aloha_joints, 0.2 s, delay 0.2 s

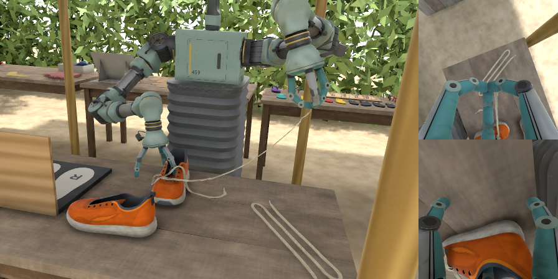R joints 40 31 -60 119 93 -122 -12, 393 -97 26, 7 15 -99, -58 81 8, 142, tips 0 -82 146, 71 41 146, -71 41 146. L joints 103 37 -87 64 126 -140 -95, 618 395 356, 8 36 -93, 98 13 14, 0, tips 0 5 134, 5 -5 134, -7 -5 135. Torso joints 398. Base. Camera 1478 313 535, -93 -19 -32, -22 97 5
[1.803, 0.640, -1.522, 1.121, 2.206, -2.436, -1.665, 0.00, 0.000, 0.005, 0.134, 0.005, -0.005, 0.134, -0.007, -0.005, 0.135, 0.700, 0.537, -1.053, 2.085, 1.620, -2.121, -0.213, 1.00, 0.000, -0.082, 0.146, 0.071, 0.041, 0.146, -0.071, 0.041, 0.146, 0.398, 0.000, 0.000, 0.000]

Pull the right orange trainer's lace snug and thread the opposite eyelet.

[1.802, 0.640, -1.521, 1.120, 2.205, -2.435, -1.665, 0.00, 0.000, -0.001, 0.129, -0.001, 0.001, 0.128, 0.002, 0.001, 0.128, 0.703, 0.534, -1.059, 2.079, 1.623, -2.127, -0.208, 1.00, 0.000, -0.082, 0.146, 0.071, 0.041, 0.146, -0.070, 0.039, 0.147, 0.398, 0.000, 0.000, 0.000]
